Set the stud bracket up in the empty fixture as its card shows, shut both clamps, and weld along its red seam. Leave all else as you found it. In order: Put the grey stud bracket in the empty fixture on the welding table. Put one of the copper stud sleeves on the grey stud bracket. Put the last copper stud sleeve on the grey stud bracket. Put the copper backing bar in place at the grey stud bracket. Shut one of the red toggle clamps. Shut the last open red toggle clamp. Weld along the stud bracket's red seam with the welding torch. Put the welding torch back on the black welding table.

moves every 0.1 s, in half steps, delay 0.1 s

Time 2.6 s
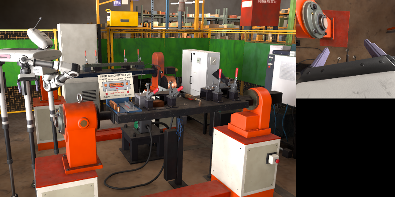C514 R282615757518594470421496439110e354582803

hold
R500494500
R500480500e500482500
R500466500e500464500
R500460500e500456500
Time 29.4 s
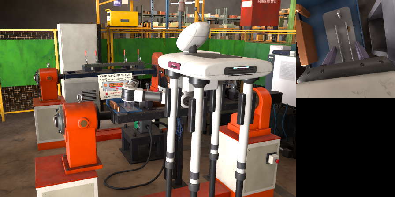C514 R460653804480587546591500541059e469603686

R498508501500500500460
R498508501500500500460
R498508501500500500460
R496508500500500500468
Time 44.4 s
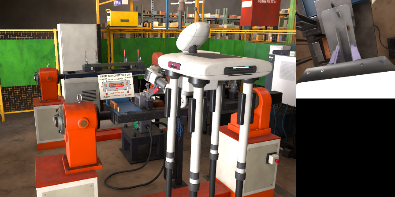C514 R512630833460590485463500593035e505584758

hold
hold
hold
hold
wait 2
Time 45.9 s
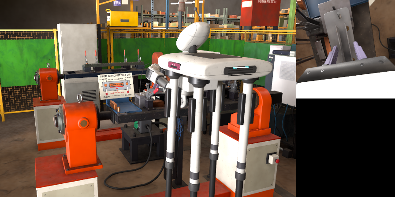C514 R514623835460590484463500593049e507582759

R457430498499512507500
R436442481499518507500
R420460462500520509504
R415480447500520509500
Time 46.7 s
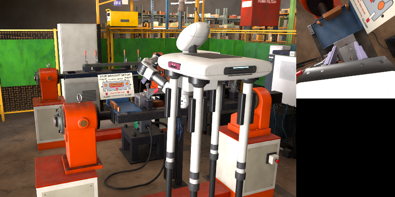C514 R486609819447584496489497599052e493570737

R424504432499520507500e451504404
R425508434499520507500e446530408
R427512433500520509503e452534407
R433522432502520508500e463526402
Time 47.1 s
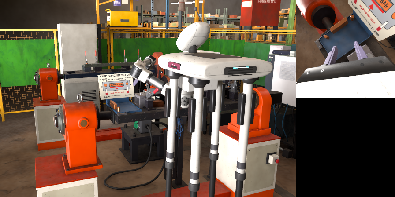C514 R469610804442581505505497600052e482572717

R441534430501518506500
R453552432499516507500
R465566435499514507500
R475574437500512504500
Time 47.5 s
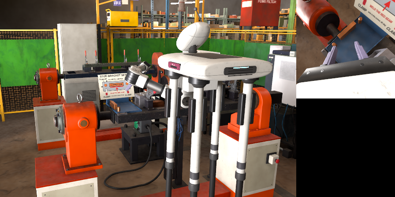C514 R457619789438577513518498598055e476577695

R480574439500512504500
R482572442500512504500
R482568447499510503500
R487554458499508503500
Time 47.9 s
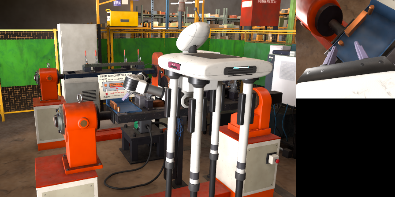C514 R453635776437575519527499596055e474585678

R491536471501506502500
R496518486
R498506496
hold
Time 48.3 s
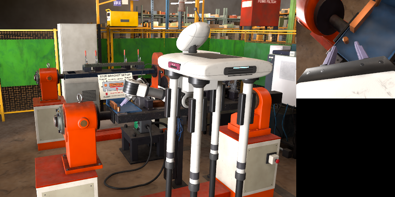C514 R451642771436574521530499595055e474590670

hold
hold
R497502499500508500503
R494506501500514500496
R490510502500518500500
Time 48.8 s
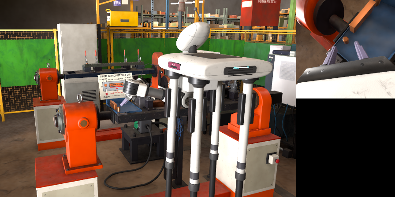C514 R451642771437574522532499595055e474590669

R490510502500522500494
R489510501500524500500
R490510502500524500500
R490512502500522500500
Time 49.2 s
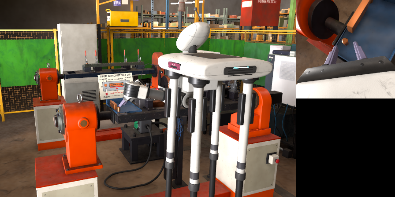C514 R449644771441574532547499588049e475593663

R490512502502522499496
R489510501502524499500
R491510500500524500500
R492512502500522500500
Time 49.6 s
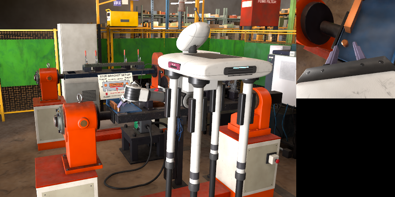C514 R446647772448574543563499578045e477597656

R488514503500520500497
R486520509500516500500
R484526514500510500500
R483526517
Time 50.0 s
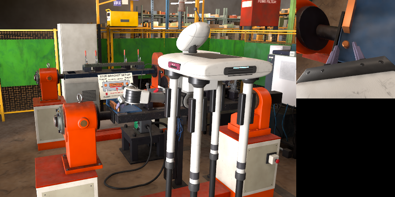C514 R444650773454574549572500569042e477599654

R487522515500502500500
R493514508
R494514505502500499460
R494512505502500499460
